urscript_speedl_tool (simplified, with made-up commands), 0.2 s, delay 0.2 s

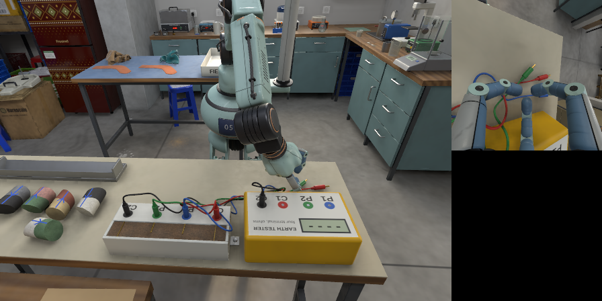R 172 457 546, 46 82 33, 83 -27 -48, 16, tips 0 -17 132, 14 8 132, -14 8 132. Base. Camera 516, -2 56 83, 100 3 0

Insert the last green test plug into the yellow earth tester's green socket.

speedl(in_tool([-0.003, -0.003, 0.005, 0.00, 0.00, 0.00]), a=5)
rq_move(226)
set_thumb([0.000, 0.003, 0.005])
set_index([0.002, 0.000, 0.007])
set_middle([-0.002, 0.004, 0.007])
set_base([0.000, 0.000, 0.00])
